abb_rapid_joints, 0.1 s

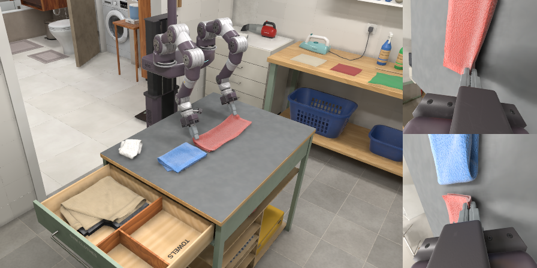R joints 17 57 51 99 0 -65 73, 361 -280 874, 58 -17 -80, -81 -6 -58, 5. L joints -18 69 31 112 0 -70 -72, 365 89 874, 58 -19 -79, -81 -5 -58, 5. Torso joints 880. Base. Camera 1362 -1584 1911, -51 69 -52, 79 61 4
T_ROB_R: MoveAbsJ [17.0,56.6,51.5,99.5,-0.4,-64.8,72.9], vmax, fine, tool0;
T_ROB_R: g_MoveTo 5.4;
T_ROB_L: MoveAbsJ [-18.4,68.8,31.5,111.9,0.4,-69.9,-72.3], vmax, fine, tool0;
T_ROB_L: g_MoveTo 5.3;
Set_torso [880.5];
Set_base [0.0,0.0,0.0];

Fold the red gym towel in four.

T_ROB_R: MoveAbsJ [17.2,58.3,52.5,98.4,-0.1,-66.8,72.9], vmax, fine, tool0;
T_ROB_R: g_MoveTo 6.8;
T_ROB_L: MoveAbsJ [-18.7,70.4,32.6,111.1,0.1,-72.1,-72.0], vmax, fine, tool0;
T_ROB_L: g_MoveTo 6.7;
